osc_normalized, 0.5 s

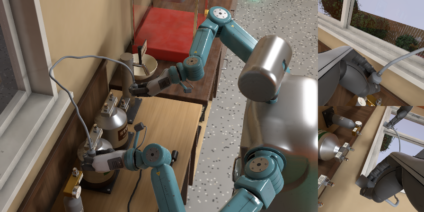R 556 -70 1112, 90 -18 -41, 25 96 13, 20, tips 16 27 124, 17 62 125, 3 61 124. L 594 280 1136, 73 -49 -48, -60 -80 -8, 20, tips 10 -25 124, 19 -59 126, 3 -61 125. Base. Camera 196 1080 2148, 17 -71 -68, -97 -24 1

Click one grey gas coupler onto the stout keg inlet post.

[0.322, -0.354, -0.316, -0.226, -0.215, 0.215, 0.90, 0.000, 0.000, 0.000, 0.000, 0.000, 0.000, 0.000, 0.000, 0.000, 0.053, 0.052, -0.464, -0.261, -0.154, 0.136, 0.91, 0.000, 0.000, 0.000, 0.000, 0.000, 0.000, 0.000, 0.000, 0.000, 0.000, 0.000, 0.000]
